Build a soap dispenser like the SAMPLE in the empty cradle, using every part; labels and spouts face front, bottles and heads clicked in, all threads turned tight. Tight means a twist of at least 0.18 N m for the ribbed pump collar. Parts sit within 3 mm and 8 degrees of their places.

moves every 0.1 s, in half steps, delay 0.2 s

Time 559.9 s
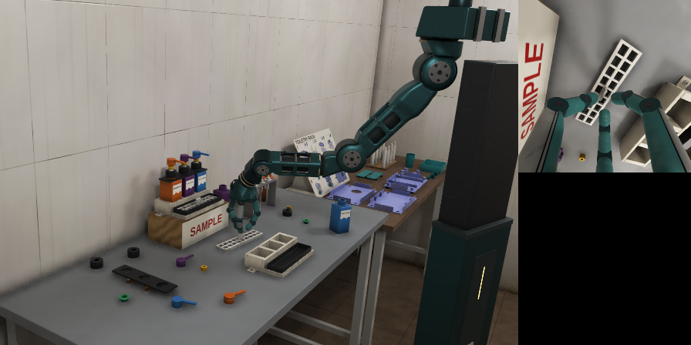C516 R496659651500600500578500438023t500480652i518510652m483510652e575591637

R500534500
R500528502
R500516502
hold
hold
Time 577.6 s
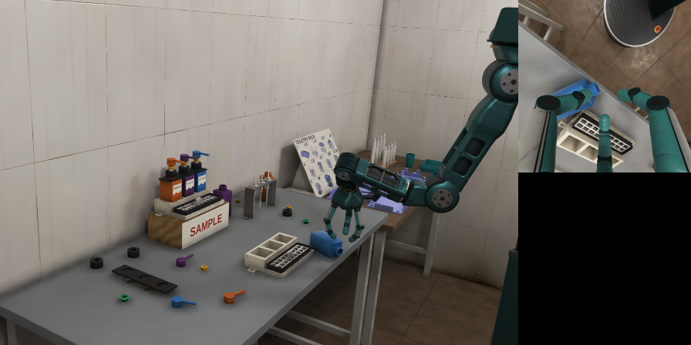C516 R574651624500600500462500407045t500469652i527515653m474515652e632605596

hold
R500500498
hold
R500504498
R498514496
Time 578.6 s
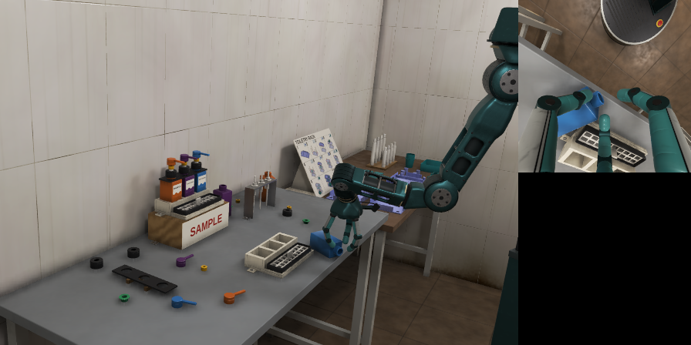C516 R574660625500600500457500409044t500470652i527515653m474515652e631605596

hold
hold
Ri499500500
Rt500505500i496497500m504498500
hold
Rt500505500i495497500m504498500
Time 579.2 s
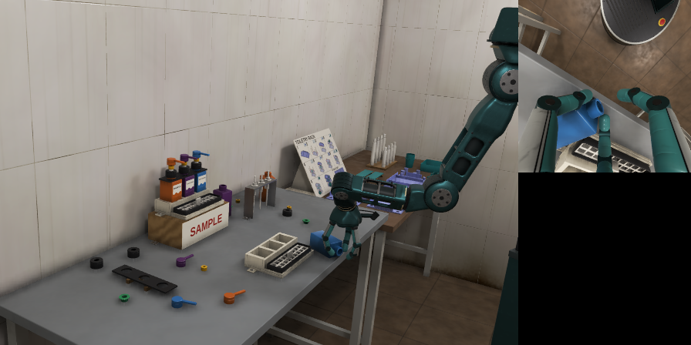C516 R574665625500600500457500410044t500470652i527515653m474515652e632605596

Rt500505500i495497500m504497500
Rm504498500
Rt500501499i498499499m502499499
Rm502499499
hold
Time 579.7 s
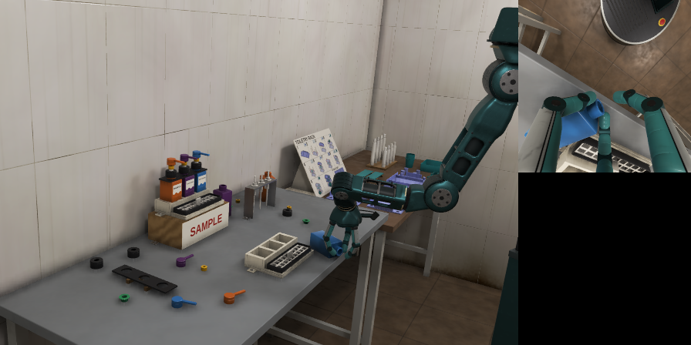C516 R574665625500600500457500410031t500477653i520512653m478513653e632605596

Rt500502500i499500500
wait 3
R500498502
R498486504
R494470508
R489458515
R487452521
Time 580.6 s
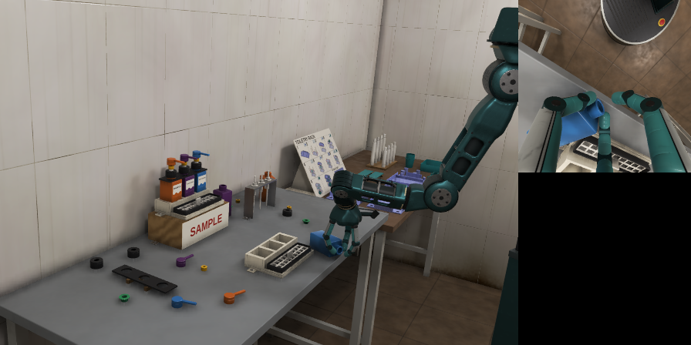C516 R574663626500600500457500409030t500476653i519511652m478512652e632605596

R481450527
R476450533
R472454537
R472460541
R470468545
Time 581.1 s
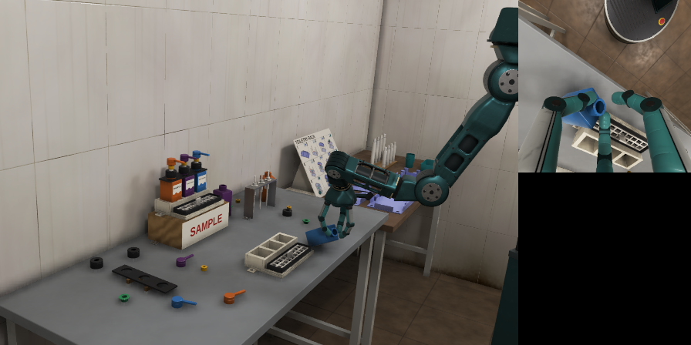C516 R569650633500600500457500409030t500476653i519511652m478512652e626602599

R468474546502500500500
R470482545
R472490541
R474496537
R476498531
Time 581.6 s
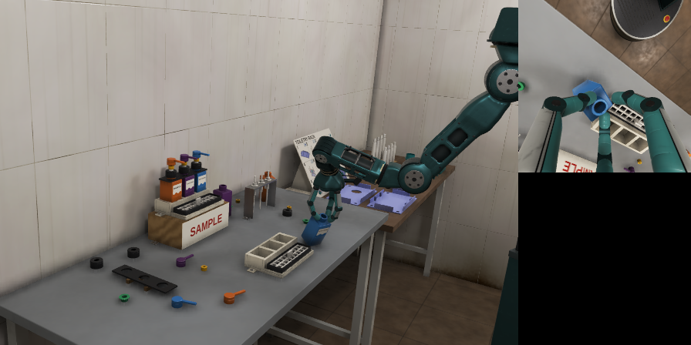C516 R561643645500600500457500410030t500477653i519511652m479512652e616596606

R481500527
R483504523
R487504519
R489504515
Rt500501500m501500500
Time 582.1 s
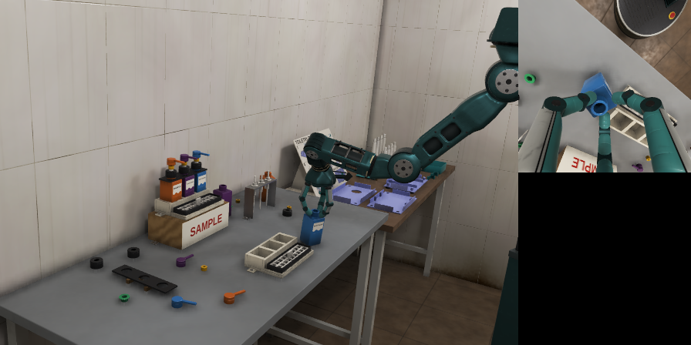C516 R556643652500600500457500410030t500477653i519511652m479512652e610590611

R498502502t500499500m499500500
Rt500498500i501501500m499501500
Rt500497500i502501500m498501500
R500500500t500497500i503502500m497502500
Rt500495500i506503500m495503500
Ri506503500m497502500
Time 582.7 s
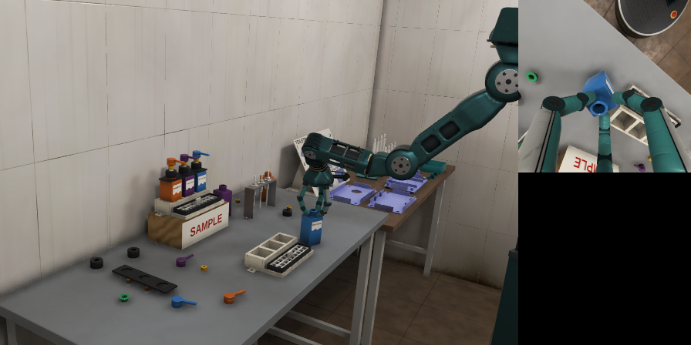C516 R555644654500600500457500410032t500475653i519511652m478513652e608588612

hold
hold
R500498500i501501501
R500488500
R500476500
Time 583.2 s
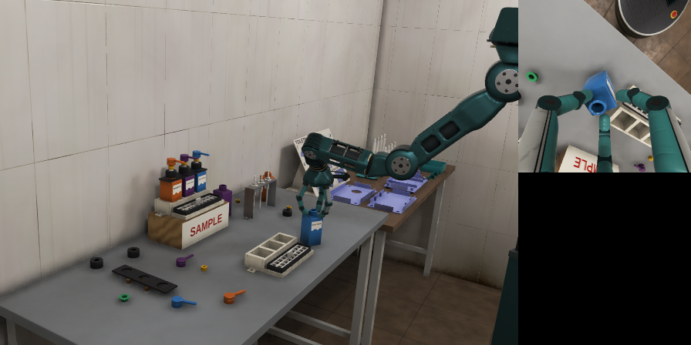C516 R555644654500600500457500409043t500470653i525515652m474515652e608588612

R500464500
R500460500
R500474500
hold
hold
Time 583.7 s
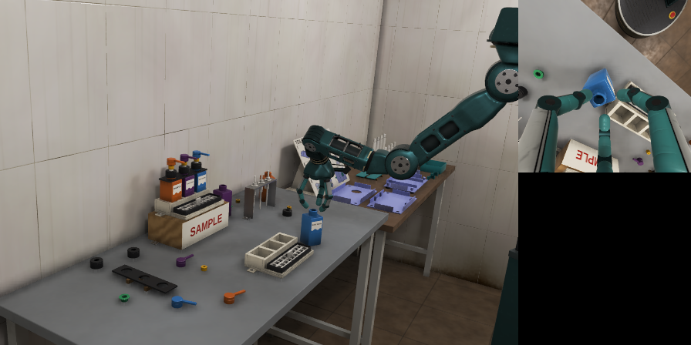C516 R555637654500600500457500410044t500470653i526515653m474515652e608588612

R500500500
R500498500500498500500t500501500i498499500m501500500
R498496506500494500500i499500500
R495496512500488500500
R493500512500488500500
R496504508500490500500
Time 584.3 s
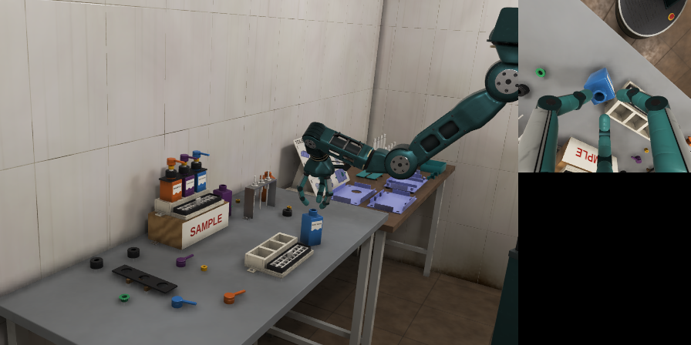C516 R555635654500600500459500409042t500470653i525515653m474515652e608588613

R498504504
hold
R500500500
hold
R500502500
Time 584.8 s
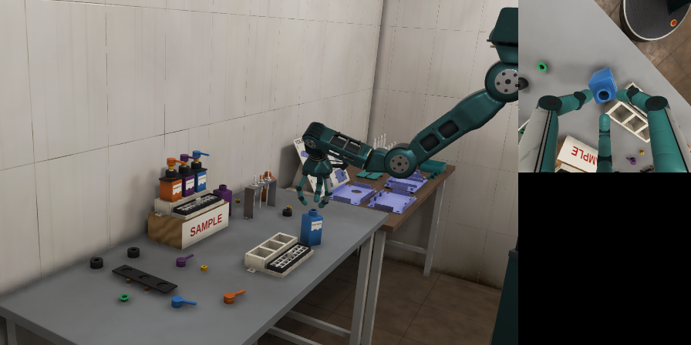C516 R554636656500600500466500406042t500471653i525515653m474515652e608587613

R500520502
R500538502498502500500
R500538502
R500528500
R500516500
hold
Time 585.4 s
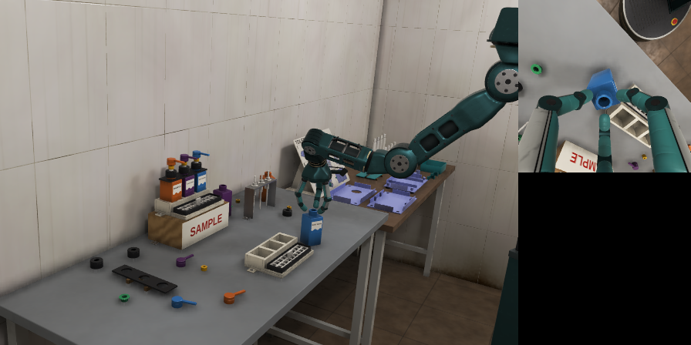C516 R553642656500600499465500406042t500471653i525515653m474515652e608587614

hold
Rt500503500i497498500m502499500
Rt500505500i495497500m504498500
Rt500505500
Rt500505500i495497500m504498500
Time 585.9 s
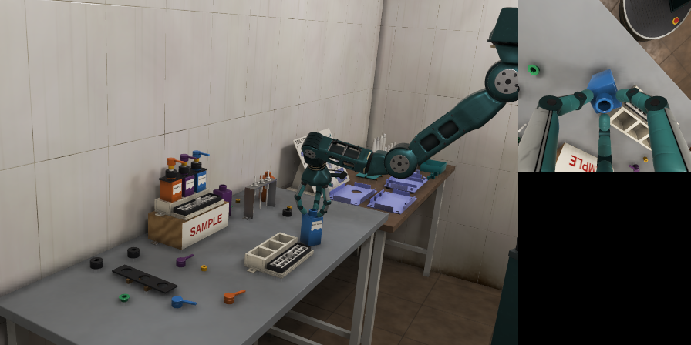C516 R553644656500600500465500406040t500472653i524514653m475514652e608587613

Rt500505500i495497500m504498500
Rt500505500i495497500m504498500
Rt500505500i495497500m504498500
Rt500501499i499499499m504498500
Rt500502499i497498498m501499499
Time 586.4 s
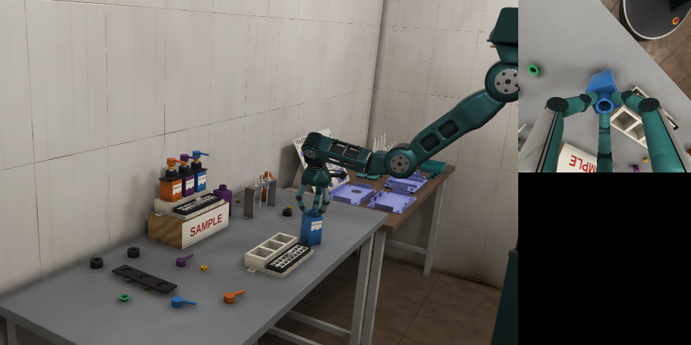C516 R553644656500600500465500406025t500480653i517510653m481511653e608587613

Rt500513494i483490491m515492492
Rt500524488i471483481m526485483
Rm526485483
hold
Ri474485482
hold
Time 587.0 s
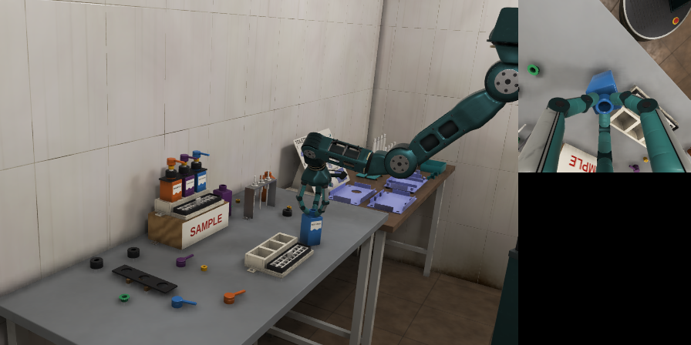C516 R553644656500600500465500406021t500482652i515509652m483510652e608587613

hold
R496486498500498500500
R490468492500494500500
R473446481500484500500
R456434468500472500500
R438440453500460500500t500523487i472484480m526485482
R425456442500454500500t500526485i469482477m530483479
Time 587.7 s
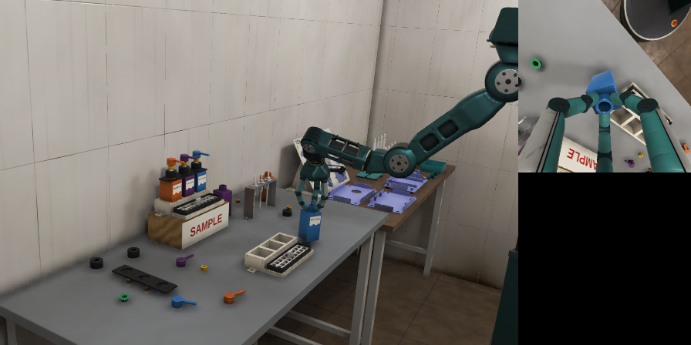C516 R551638654500600500470500405021t500482652i515509652m483510651e606586613

R423478440500454500500t500528483i466480473m532481476
R431496447500458500500t500529482i465479471m534480474
R454510464500470500500
R475514483500484502500
R492510494
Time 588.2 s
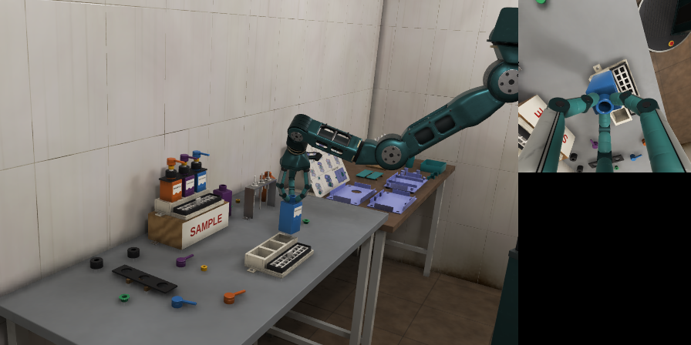C516 R532628640501600500509500400020t500482652i515509652m483510651e597579607

Rt500524486i470482478m528484480
Rt500521489i474485483m524486485
hold
R500502500i474484482
R500510502500498500500
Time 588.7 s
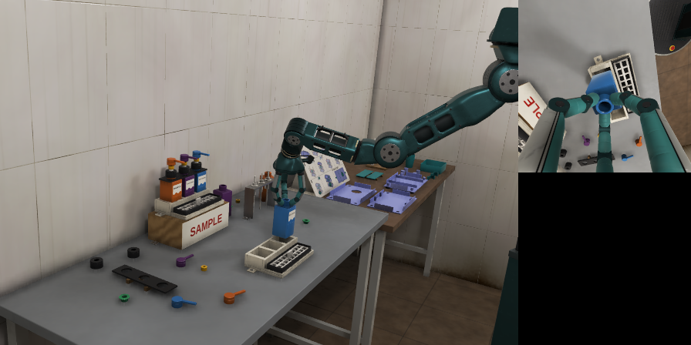C516 R529630638500600500516500401020t500482652i515509652m483510651e596578605

R502520504
R504524504500498500500
R502522502
R500514500
Rt500523488i472483481m526485483
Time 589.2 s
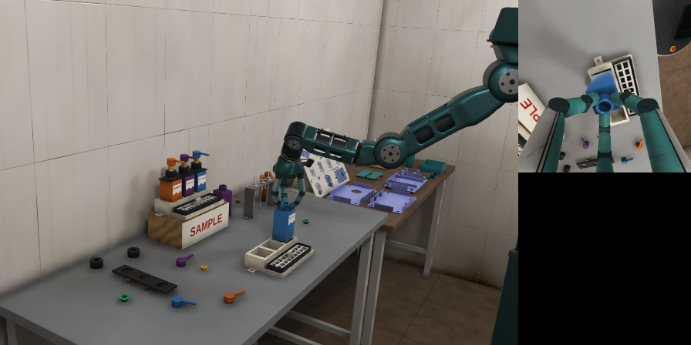C516 R529634638500600500517500402021t500482652i515509652m483510651e596579606

R500500500t500525485i469482477m529483479
Rt500528483i466480473m532481476
R500502500t500529482i465479471m534480474
R500518500
R500534500
R500538500
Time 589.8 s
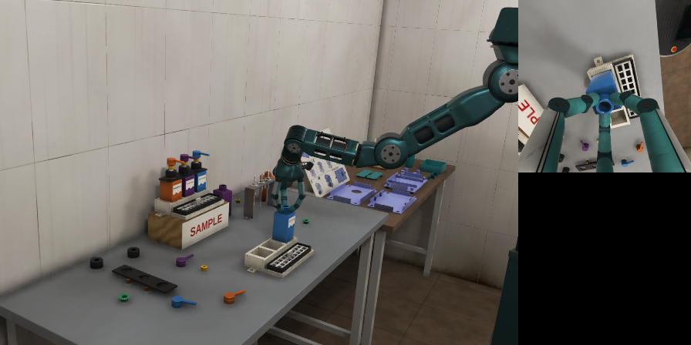C516 R529636639500600500517500402020t500482652i515509652m483510651e596579606

R498530500
R498522500
R504526498
R504526500
hold
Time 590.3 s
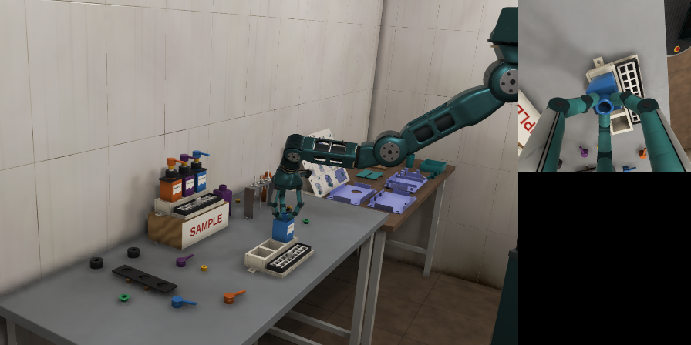C516 R529642639500600500517500402020t500482652i515509652m483510651e595577606

R500514500
R500506500
R500498500
R502492500
hold
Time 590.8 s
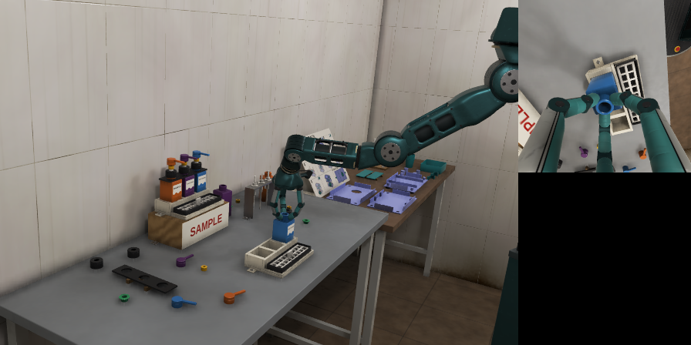C516 R529642638500600500517500402020t500482652i515509652m483510651e596578606

hold
Rt500522488i472484481m527484482
Rt500508497i490494495m510494496
Rt500499500i501500500m500500501
Rt500499500m499500500
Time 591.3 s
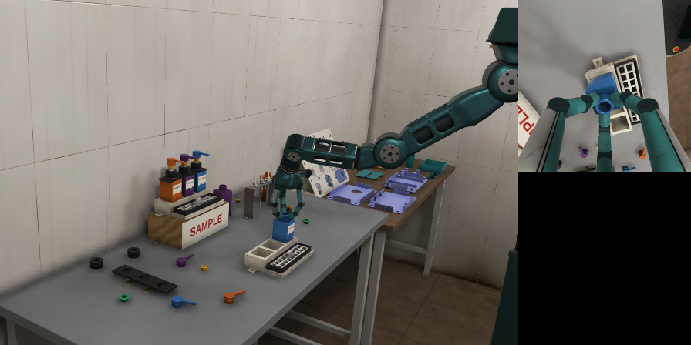C516 R529642638500600500518500402020t500482652i515509652m483510651e596579606

Rt500499499i501501499m499501499
Rt500499499i501501499m499501499
R500498500t500495499i506503499m496502499
Rt500494500i506503500m495503500
hold
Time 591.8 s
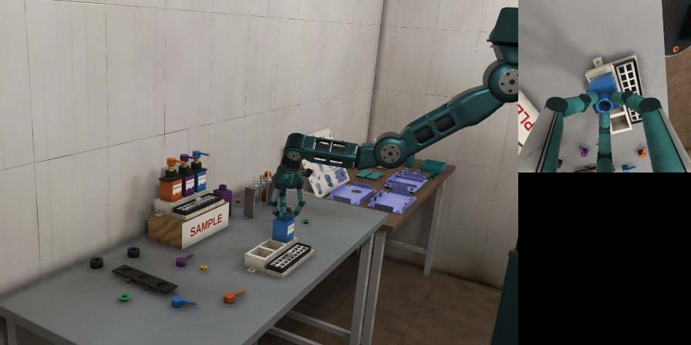C516 R529641639500600500517500402026t500479652i518510652m480512652e596578606

Rm499501501
Rt500499501
hold
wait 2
R500482500
R500462500t500498500i502501501m498501500
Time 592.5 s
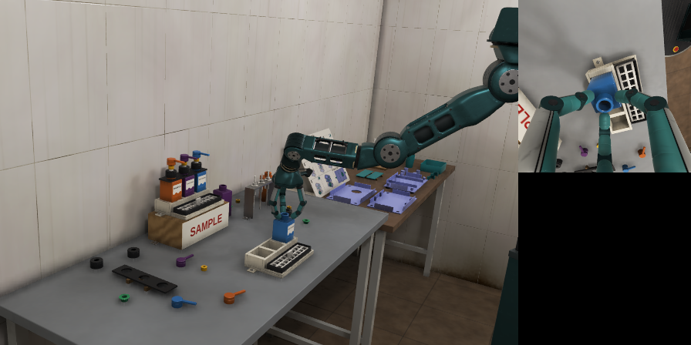C516 R529641638500600500517500402037t500473653i523513652m476514653e596578606

R500454500
R502456500
R502472500
R500490500
hold
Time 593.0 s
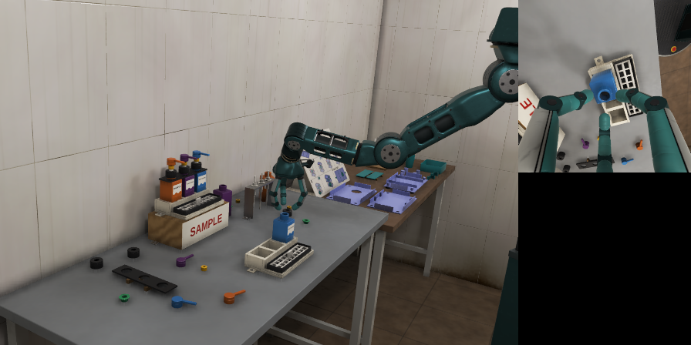C516 R529632639500600500517500402041t500471653i525514653m475514653e596579606

hold
B502500500
B510500500
B520500500
B531500500
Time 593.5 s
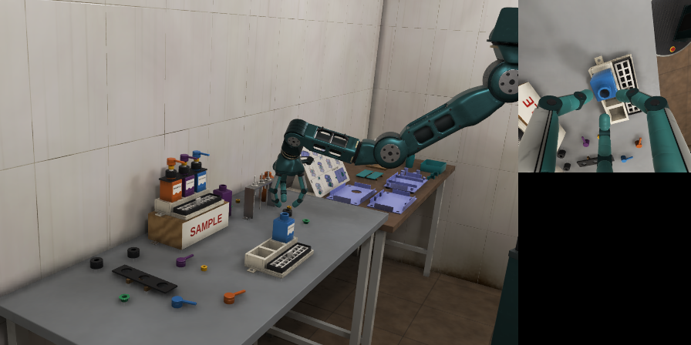C516 R529631639500600500517500402041t500471653i525514653m475515653e596578606

B541500500
B550500500
B556500500
B561500499
B566500499
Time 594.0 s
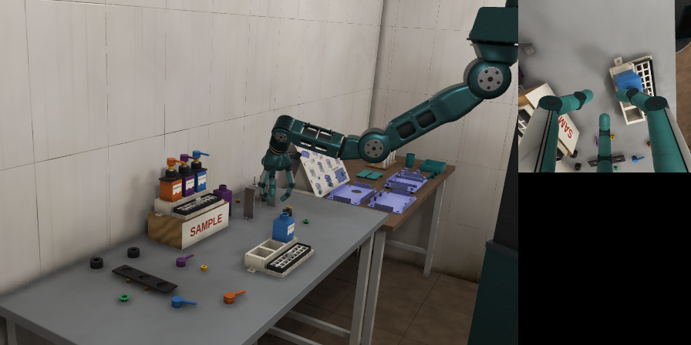C516 R518631653500600500517500402041t500471653i525514653m475515653e585578620

B568500500
B568500500
B566500500
B563500500
B558500500
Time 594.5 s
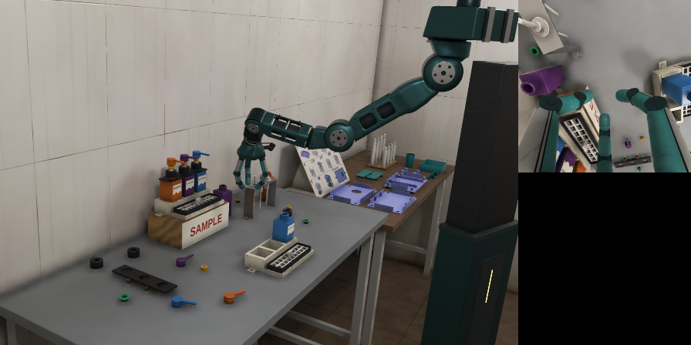C516 R498631681500600500517500402041t500471653i525514653m475515653e565578649

B551500499
B543500499
B533500500
B524500500
B513500500
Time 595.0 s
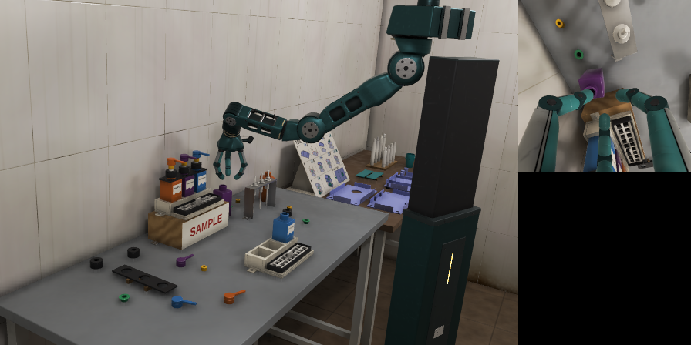C516 R480632706500600500517499401041t500471653i525514653m475515653e547578672

hold
hold
hold
hold
hold
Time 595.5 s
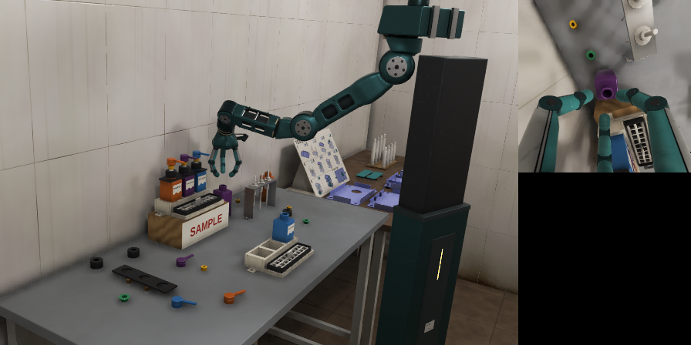C516 R476631711500600500517500401041t500471653i525514653m475515653e543578678

hold
hold
hold
hold
R511500513
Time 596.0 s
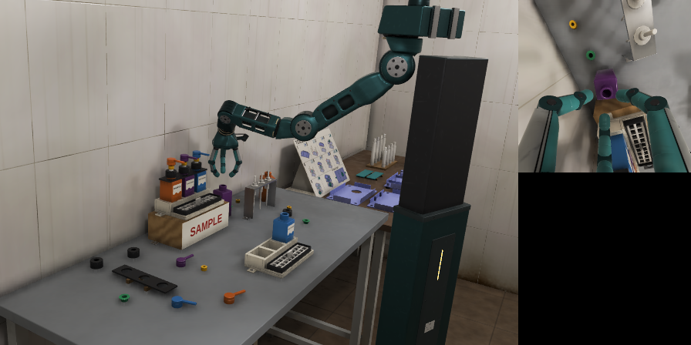C516 R476631711500600500517500401041t500471653i525514653m475515653e544578678

R525502531
R545502556
R562500577500502500500
R572502588
R576502592500502500500
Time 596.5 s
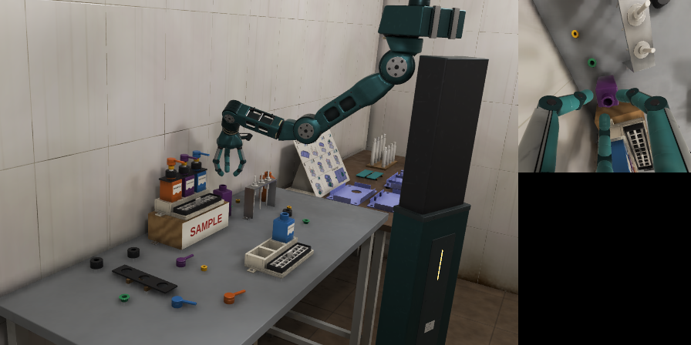C516 R481631717500600500517500401041t500471653i525514653m475515653e547582680

R576502592500504500500
R574502592
R572502592500504500500
R572502590
R568508581
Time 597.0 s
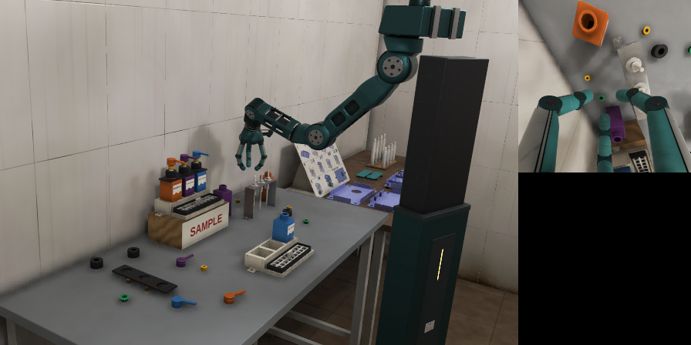C516 R501632741500600499515500401041t500471653i525514653m475515653e559589691

R559514569502502500500
R538518546
R519518523500502498500
hold
R500502500
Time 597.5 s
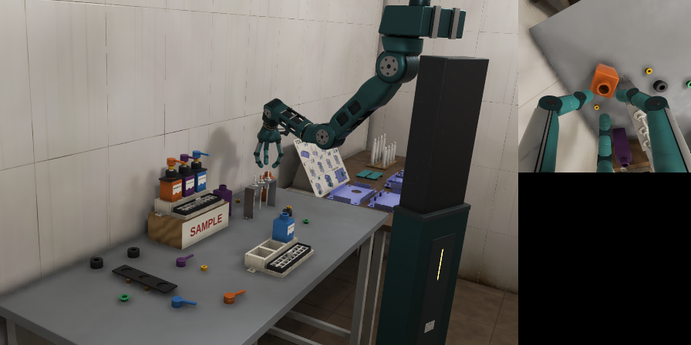C516 R517635761499600500513500401041t500471653i525514653m475515653e567590699

hold
hold
R502520500502502500500
R502538500
R500540500500502500500
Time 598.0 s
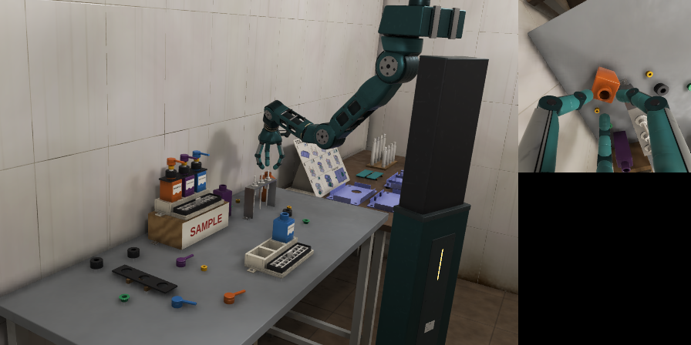C516 R518636761500600499512499401041t500471653i525514653m475515653e568590700

R500530500
R500516500
hold
hold
Rt500504500i497498500m503498500
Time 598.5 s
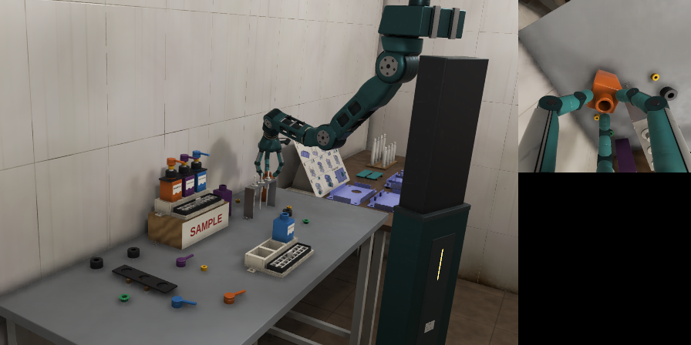C516 R518644762500600500511500401041t500471653i525514653m475515653e568590699

Rt500506500i495497500m505497500
hold
Rt500506500i495497500m505497500
Rt500506500i495497500m505497500
Rt500506500i495497500m505497500
Rt500503500i494497500m505497500
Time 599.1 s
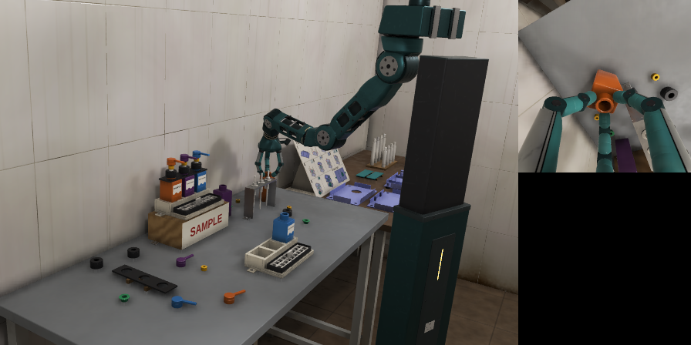C516 R518644762500600500511500401030t500477653i520512653m479512653e568590699

Rt500507497i492495496m508495496
Rt500518490i478487485m522487486
Rt500528483i466481473m533481474
Rt500530481i464479470m536479471
hold
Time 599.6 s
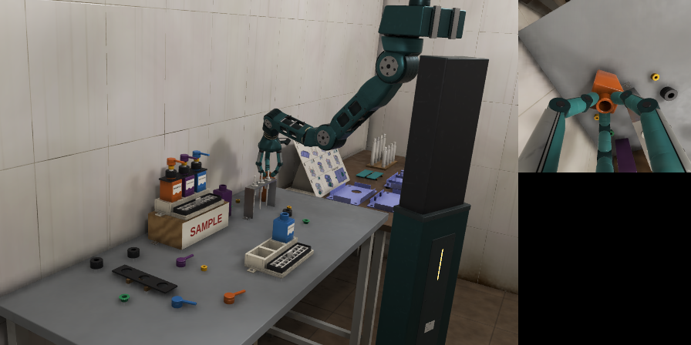C516 R518644761500600500510500401022t500481653i517510653m483510653e568590699

Rm535480472
hold
hold
R500482500
R500460500
R500426500
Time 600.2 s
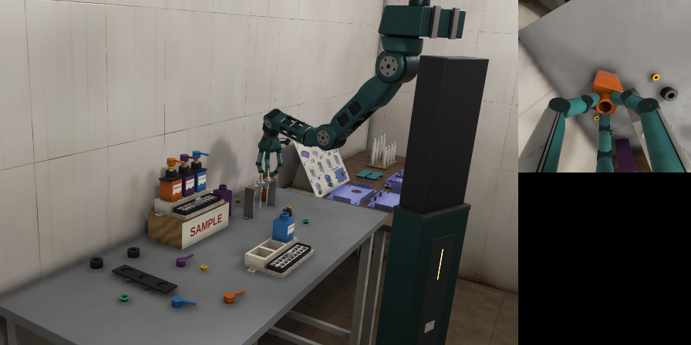C516 R518644761500600500510500401020t500482652i516509652m484509652e568590699

R502396500
R500378502
R500374500
R500380494
R499390484
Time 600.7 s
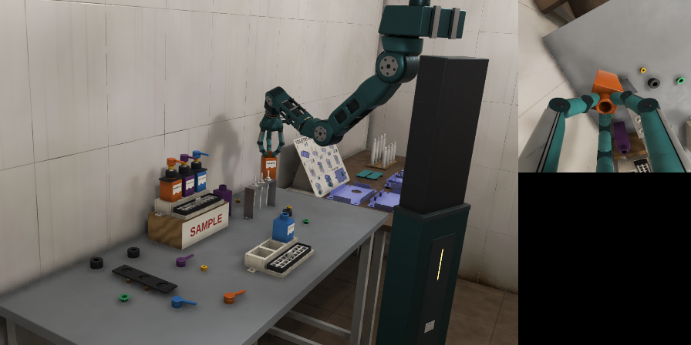C516 R518620762500600500510500401020t500482652i516509652m484509652e566587701

R498420454498498500500
R496450420498494500500
R495478392500492500500
R494494380500492498500
R492500375500490498500
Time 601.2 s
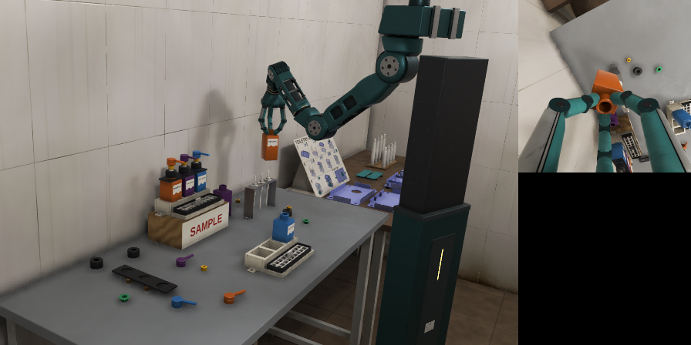C516 R518598749499600500513500401020t500482652i516509652m484509652e560583702

R490498379502488500500
R483496387506484504500
R477492393510480506500
R473490391510478508500
R473490387510476508500
